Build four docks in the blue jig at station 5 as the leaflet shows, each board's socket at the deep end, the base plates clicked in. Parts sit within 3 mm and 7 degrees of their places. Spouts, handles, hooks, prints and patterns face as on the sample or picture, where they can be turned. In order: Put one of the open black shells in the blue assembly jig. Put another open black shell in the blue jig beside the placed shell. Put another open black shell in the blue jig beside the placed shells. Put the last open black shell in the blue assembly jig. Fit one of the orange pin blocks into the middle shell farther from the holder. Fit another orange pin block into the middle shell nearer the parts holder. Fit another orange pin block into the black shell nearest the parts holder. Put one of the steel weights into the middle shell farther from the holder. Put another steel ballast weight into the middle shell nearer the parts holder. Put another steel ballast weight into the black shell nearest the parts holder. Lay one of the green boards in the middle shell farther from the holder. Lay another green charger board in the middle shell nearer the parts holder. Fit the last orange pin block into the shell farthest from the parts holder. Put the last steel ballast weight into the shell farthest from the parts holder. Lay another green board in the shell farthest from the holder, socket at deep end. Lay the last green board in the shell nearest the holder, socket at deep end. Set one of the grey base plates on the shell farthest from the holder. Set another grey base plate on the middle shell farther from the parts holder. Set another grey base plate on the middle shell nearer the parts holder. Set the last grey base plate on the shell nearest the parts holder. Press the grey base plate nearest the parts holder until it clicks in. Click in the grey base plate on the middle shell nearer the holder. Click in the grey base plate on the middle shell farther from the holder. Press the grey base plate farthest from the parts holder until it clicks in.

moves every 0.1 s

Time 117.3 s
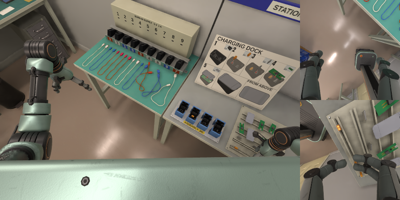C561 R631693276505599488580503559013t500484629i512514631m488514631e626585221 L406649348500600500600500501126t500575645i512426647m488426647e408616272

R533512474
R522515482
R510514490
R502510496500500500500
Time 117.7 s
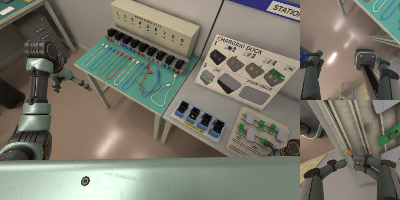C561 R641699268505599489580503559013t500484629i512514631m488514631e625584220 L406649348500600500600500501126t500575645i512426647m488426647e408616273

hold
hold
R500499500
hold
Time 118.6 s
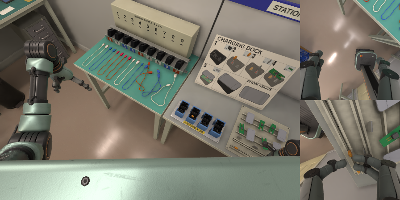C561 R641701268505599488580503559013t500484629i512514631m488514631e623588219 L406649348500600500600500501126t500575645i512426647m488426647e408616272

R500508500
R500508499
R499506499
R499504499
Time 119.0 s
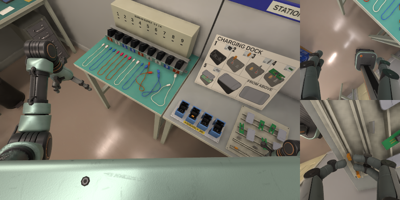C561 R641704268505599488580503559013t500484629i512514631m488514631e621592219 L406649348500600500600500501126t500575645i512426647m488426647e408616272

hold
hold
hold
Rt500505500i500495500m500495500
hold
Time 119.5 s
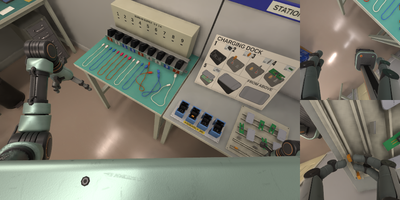C561 R641705268505599488580503559011t500485629i512514631m488513631e620593219 L406649348500600500600500501126t500575645i512426647m488426647e408616272

Rt500505500i500495500m500495500
Rt500504500i500495500m500495500
Rt500503500i500495500m500495500
Rt500499500i500499500m500499500
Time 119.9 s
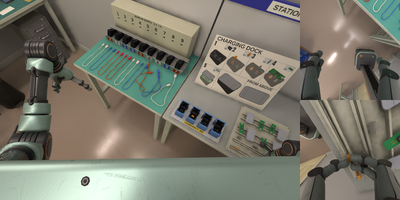C561 R641705268505599488580503559001t500490630i512509631m488507631e620593219 L406649348500600500600500501126t500575645i512426647m488426647e408616272

Rt500500499i500499499m500501499
hold
R500494499t500502499i500498499m500499500
R500485499
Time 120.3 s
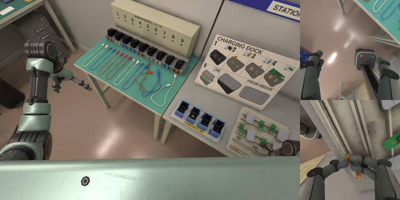C561 R641705268505599488580503559002t500489629i512509631m488508630e621592219 L406649348500600500600500501126t500575645i512426647m488426647e408616272

R494476504
R485469510i500497499
R473470519
R464478526499500500500
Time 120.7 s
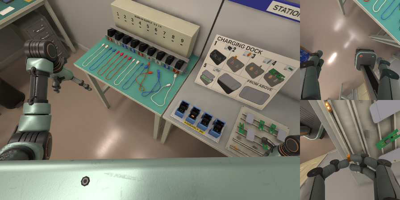C561 R636694272505599488580503559001t500490629i512509631m488506630e627581221 L406649348500600500600500501126t500575645i512426647m488426647e408616273

R457485532
R455491534499500500500
R455494534499500499500
R454495534499500499500
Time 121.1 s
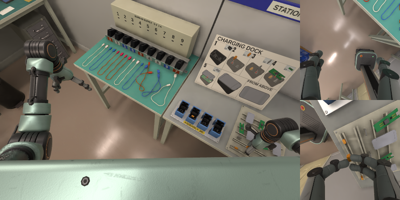C561 R619689286506599487580503559001t500490630i512508632m488506630e619596223 L406649348500600500600500501126t500575645i512426647m488426647e408616272

R454496534499500499500
R454496534
R454496534499500499500
R455495534498500499500
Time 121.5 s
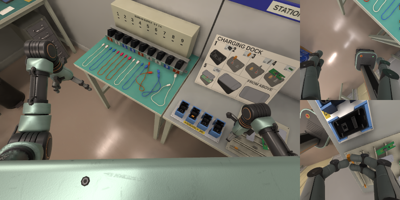C561 R600688300507599486581503559001t500490630i512508632m488506630e600616230 L406649348500600500600500501126t500575645i512426647m488426647e408616272

R455496534
R456497533
R460499530
R464502527500500500500
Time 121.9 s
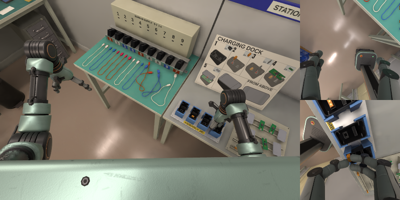C561 R583687314507598484581504559001t500490630i512508632m488506630e579626244 L407649348500600500600500501126t500575645i512426647m488426647e408616272

R475506518
R487509508
R497508501500500500500
R501504499
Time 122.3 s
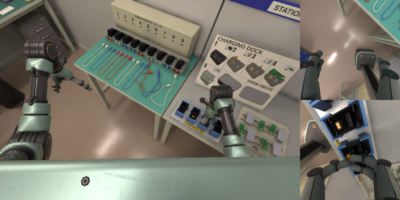C561 R576690319508598483581504559001t500490630i512508632m488506630e571627249 L407649348500600500600500501126t500575645i512426647m488426647e408616272

hold
hold
hold
R501502499
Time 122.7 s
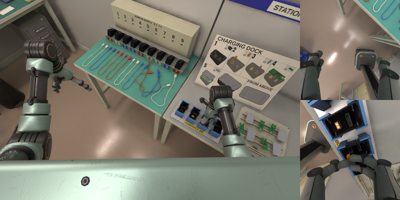C561 R576690320507598483581504559001t500490630i512508632m488506630e570627250 L406649348500600500600500501126t500575645i512426647m488426647e408616272

R502506499500501499500
R503510499
R501512500500501500500
R501512499
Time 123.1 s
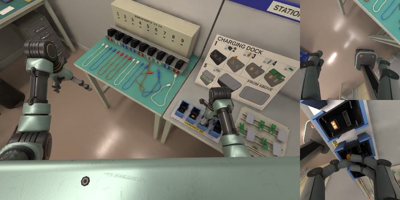C561 R577694320508598483581503558001t500490630i512508632m488506630e570627251 L407649348500600500600500501126t500575645i512426647m488426647e408616272

R500509499
R500505499501500500500
hold
R500500499
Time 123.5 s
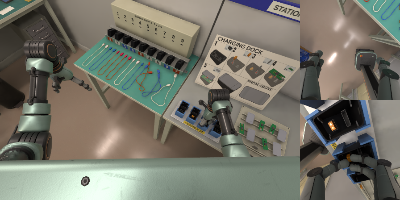C561 R577697320508598484581503558000t500490630i512508632m488506630e570627251 L407649348500600500600500501126t500575645i512426647m488426647e408616272

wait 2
Rt500501499i500499499
Rt500499500i500499500
Rt500498500i500502500m500502500
Rt500497500i500503500m500503500
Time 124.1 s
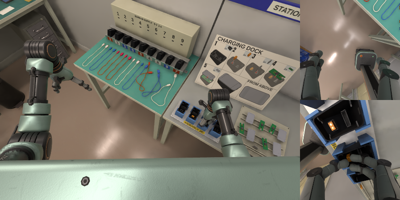C561 R577697320508598484581503558001t500489630i512508631m488506630e570627251 L407649348500600500600500501126t500575645i512426647m488426647e408616272

Rt500496500i500505500m500505500
Rt500495501i500506500m500508501
Rt500495500i500504499m500508501
Rt500495500m500508501
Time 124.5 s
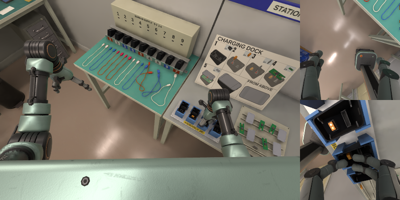C561 R577697320508598484581503558011t500485629i512514631m488512630e570627251 L407649348500600500600500501126t500575645i512426647m488426647e408616272

Rm500506501
Rt500497501
R502497497
R506490495t500501501i500499500m500501501
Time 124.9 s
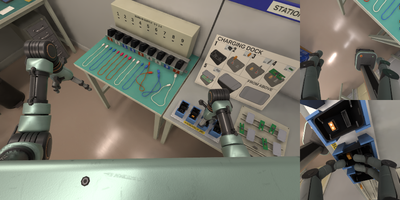C561 R577697320508598484581503558017t500482629i512515631m488517630e570627250 L407649348500600500600500501126t500575645i512426647m488426647e408616272

R515487488t500503500m500499500
R527489479
R537493471t500502500m500497500
R542496467501500501500t500501500i500499500m500499500
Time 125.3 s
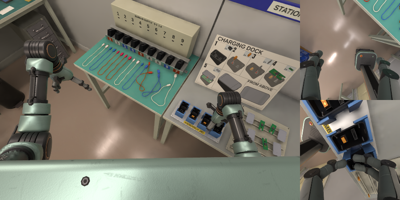C561 R584693314508598484581503558014t500484629i512514630m488516630e581625242 L407649348500600500600500501126t500575645i512426647m488426647e408616272

R544498466i500501500m500498500
R545499465
R545499466501500501500i500501500
R545499465
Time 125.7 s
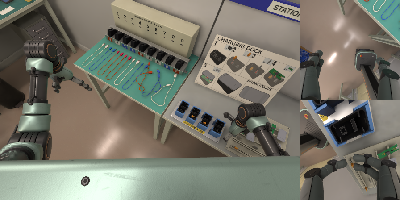C561 R604692298507599485581503558013t500485629i512515631m488514630e601615230 L406649348500600500600500501126t500575645i512426647m488426647e408616272

R544499465
R544499464501500500500
R544499465
R545499465501500501500
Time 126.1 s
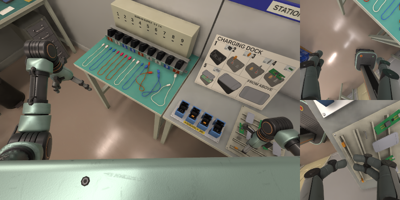C561 R622692284506599486581503558012t500485629i512515631m488514630e619596222 L406649348500600500600500501126t500575645i512426647m488426647e408616272

R544499466501500501500
R545499465
R543500465501500501500
R543502465
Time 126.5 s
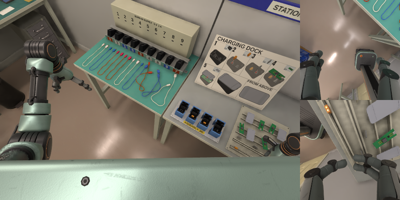C561 R638692272505599487581503558012t500485629i512515631m488514630e629577223 L406649348500600500600500501126t500575645i512426647m488426647e408616272

R540507469501500500500
R533513475
R521515482
R509514490
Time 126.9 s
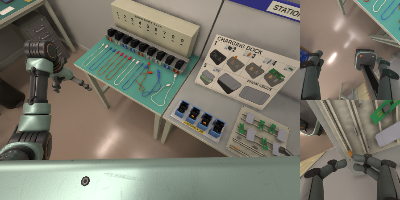C561 R653696260505599488581503558012t500485629i512515631m488514630e629578221 L406649348500600500600500501126t500575645i512426647m488426647e408616272

R501509497
R499504500
hold
R499499499
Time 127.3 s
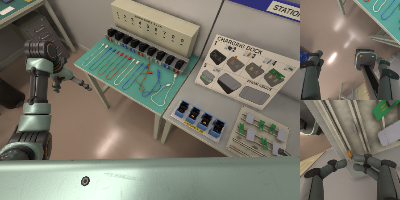C561 R655700259505599488581503558012t500485629i512515631m488514630e627582220 L406649348500600500600500501126t500575645i512426647m488426647e408616272

hold
hold
hold
R499501499500499500500
R499504499500498500500
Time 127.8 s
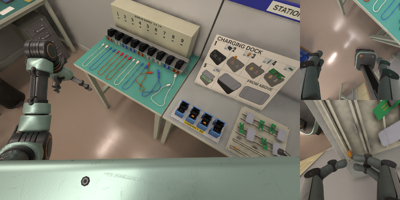C561 R655701259505599488581503559012t500485629i512515631m488514630e626582220 L406649348500600500600500501126t500575645i512426647m488426647e408616272

R498507499
R499507499
R499507499
R499506499
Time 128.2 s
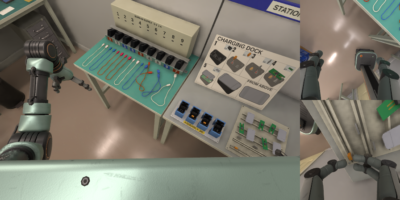C561 R654704259505599488580503560012t500485629i512515631m488514630e624587219 L406649348500600500600500501126t500575645i512426647m488426647e408616272

R499504499
hold
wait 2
Rt500505500i500495500m500495500
hold
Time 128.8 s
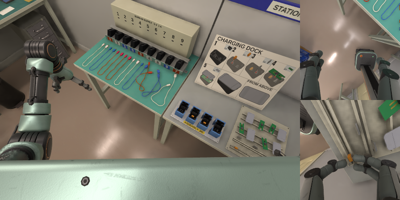C561 R654705259505599488580503560011t500486629i512514631m488513630e623588219 L406649348500600500600500501126t500575645i512426647m488426647e408616272

Ri500495500m500495500
Rt500503500i500495500m500495500
Rt500503500i500495500m500495500
Rt500499500i500499500m500498500
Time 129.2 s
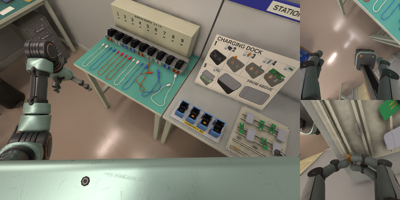C561 R654705259505599488580503560001t500490630i512509631m488507631e623588220 L406649348500600500600500501126t500575645i512426647m488426647e408616272

R499495499t500500499i500499499m500501500
R500487499
R495476503t500502499i500498499m500499500
R487469510
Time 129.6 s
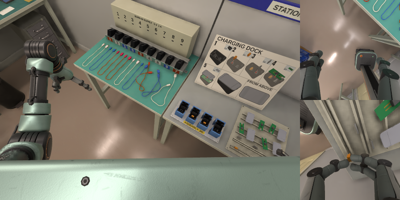C561 R654701259505599488580503560001t500489629i512509631m488507631e626582220 L406649348500600500600500501126t500575645i512426647m488426647e408616272

R474470518
R464478526
R457487531499500500500
R456492533
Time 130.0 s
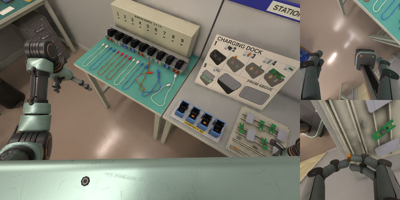C561 R641691269505599488580503560000t500490629i512509631m488506630e631573224 L406649348500600500600500501126t500575645i512426647m488426647e408616272

R457495532499500499500
R457496532
R455497534499500499500
R455496534
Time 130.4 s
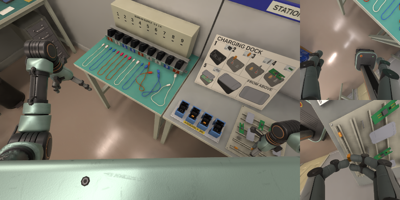C561 R626690282506599486580503560000t500490629i512509631m488506630e622592223 L406649348500600500600500501126t500575645i512426647m488426647e408616273

R455496534499501499500
R457497533
R456497533499500500500
R456497532499500500500
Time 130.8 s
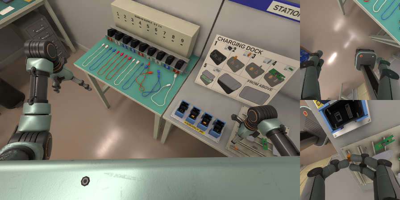C561 R606688298507599485581503559000t500490629i512509631m488506630e605612229 L406649348500600500600500501126t500575645i512426647m488426647e408616272

R459498530499500499500
R466500526
R476503518
R487507509500500500500
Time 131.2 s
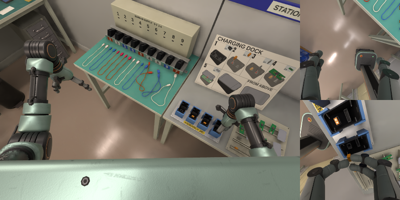C561 R592689309508598484581503559000t500490629i512509631m488506630e588622239 L407649348500600500600500501126t500575645i512426647m488426647e408616272

R496507502
hold
hold
hold
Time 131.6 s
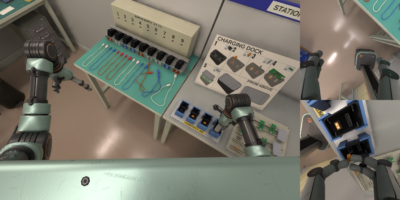C561 R591690310508598484581503559000t500490629i512509631m488506630e586623240 L406649348500600500600500501126t500575645i512426647m488426647e408616272

hold
R500500499
R500504499500498500500
R501509499500496500500
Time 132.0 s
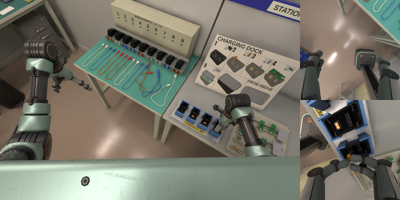C561 R591691310508598484580503560000t500490629i512509631m488506630e586623240 L407649348500600500600500501126t500575645i512426647m488426647e408616272

R501512499
R500511499
R500509499
R500507499
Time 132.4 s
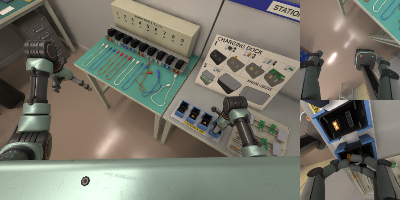C561 R591696310508598484579504562000t500490629i512509631m488506630e584624241 L407649348500600500600500501126t500575645i512426647m488426647e408616272

R500504499
hold
hold
hold
Rt500501500i500499500
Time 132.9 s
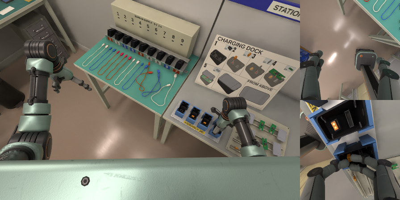C561 R591697310509598484579503562000t500490629i512509631m488505630e584624241 L407649348500600500600500501126t500575645i512426647m488426647e408616272

Rt500499500i500501500m500501500
Rt500497500i500502500m500503500
Rt500496500i500504500m500504500
Rt500495500i500505500m500505500
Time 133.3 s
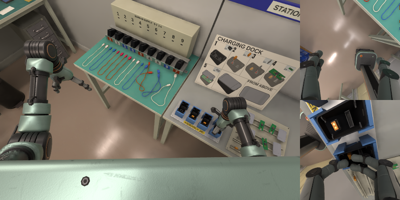C561 R591697310508598484579503562005t500488629i512511631m488508630e584624241 L407649348500600500600500501126t500575645i512426647m488426647e408616272

Rt500495501m500508501
Rt500495501m500508501
Rt500495501i500501499m500508501
hold
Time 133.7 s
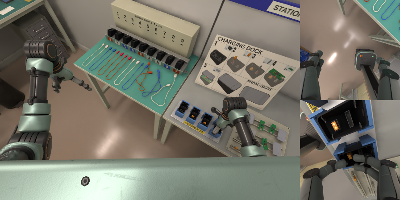C561 R591697310508598484579503562014t500483629i512514631m488516630e584624241 L407649348500600500600500501126t500575645i512426647m488426647e408616272

R501499498
R505494497
R511489494500499501500t500501501i500499500
R525489489502498501500t500503500m500499500
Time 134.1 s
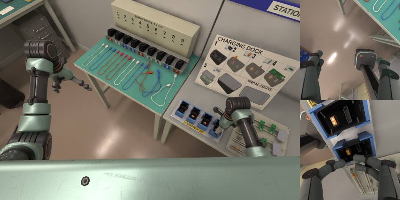C561 R593695309508598484578504562017t500481630i512514630m488518631e587623240 L407649348500600500600500501126t500575645i512426647m488426647e408616272

R538492483503497502500t500503499
R548496479504497503500
R553497477505496504500
R553499477506495504500
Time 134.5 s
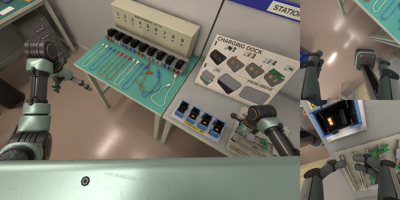C561 R614693300505599490575503567014t500484629i512514630m488517631e605612231 L406649348500600500600500501126t500575645i512426647m488426647e408616272

R553499477507495504500
R551502478506496503500
R550504478505496502500
R542511481504497502500
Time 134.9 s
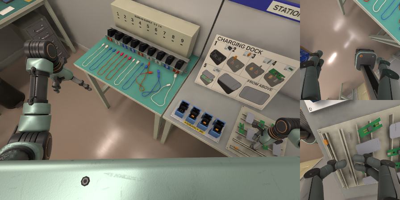C561 R634694292501600498570501571014t500484629i512513630m488517631e621595226 L406649348500600500600500501126t500575645i512426647m488426647e408616272

R532516486
R517517492
R506512496
R500506498
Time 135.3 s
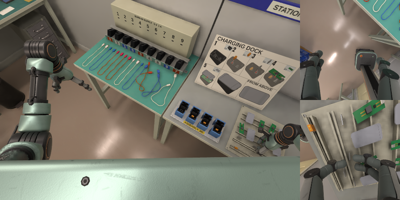C561 R641701289500600500570501572014t500484629i512513630m488517631e619596227 L406649348500600500600500501126t500575645i512426647m488426647e408616272

hold
hold
hold
R499501499
R498505500501500500500
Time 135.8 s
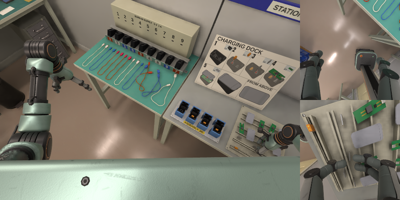C561 R641701289500600500570500572014t500484629i512513630m488517631e619597227 L406649348500600500600500501126t500575645i512426647m488426647e408616272

R498508500
R499508500
R499507500
R499506499
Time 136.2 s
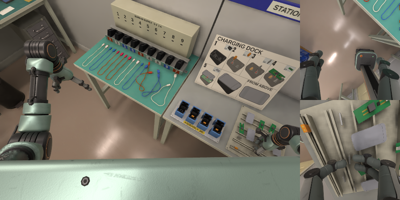C561 R640705289500600500570500572014t500484629i512513630m488517631e617600228 L406649348500600500600500501126t500575645i512426647m488426647e408616272

R499505499
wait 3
R500498499
hold
R500498499
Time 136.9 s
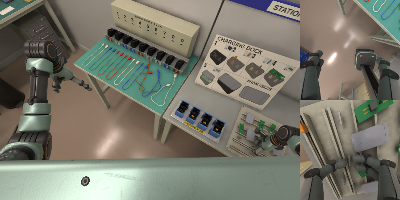C561 R640706289500600500570500572014t500484629i512513630m488517631e616602229 L406649348500600500600500501126t500575645i512426647m488426647e408616272

R499498499
hold
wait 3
Rt500504501i500495500m500495500
hold
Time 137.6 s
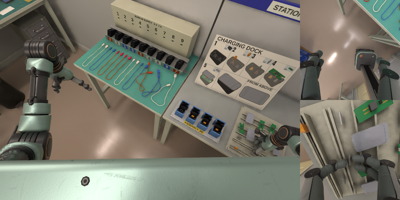C561 R640706289500600500570500572010t500486629i512511630m488515631e616601228 L406649348500600500600500501126t500575645i512426647m488426647e408616272

Ri500495500m500495500
Rt500504500i500495500m500495500
Rt500504500i500495500m500495500
Rt500504500m500495500
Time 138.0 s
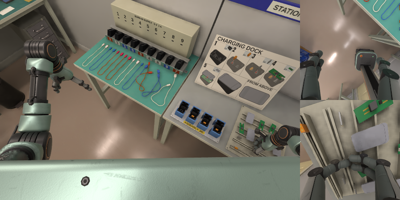C561 R640706289500600500570500572000t500491630i512506631m488509631e616601228 L406649348500600500600500501126t500575645i512426647m488426647e408616272

Rt500504500m500495500
Rt500500499i500499499m500500499
Rt500501498i500498499m500500499
Rt500502498i500496498m500499499
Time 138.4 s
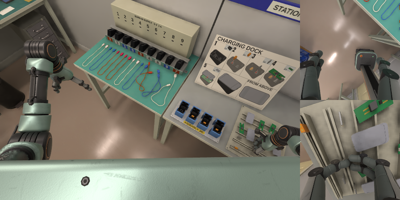C561 R640706289500600500570500572000t500491630i512506631m488507630e616601228 L406649348500600500600500501126t500575645i512426647m488426647e408616272

hold
R500498499
R500494499
R500486499
